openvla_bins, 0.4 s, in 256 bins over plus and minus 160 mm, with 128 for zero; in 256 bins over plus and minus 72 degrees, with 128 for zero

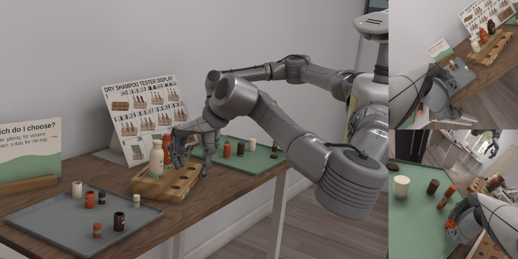R 79 53 2070, -7 96 28, -5 28 -96, 22, tips 15 31 134, 26 69 135, 7 68 135, -11 44 67. L -6 91 1265, -8 96 28, 82 22 -53, 57, tips 13 -14 134, 26 -87 135, 7 -87 135, -11 -43 71. Base. Camera 1497, 7 -96 -28

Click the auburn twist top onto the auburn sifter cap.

122 107 73 128 136 130 18 128 128 128 128 128 128 128 128 128 128 129 125 128 128 128 128 128 128 140 128 128 128 128 128 128 128 128 128 128 128 128 128 128 128
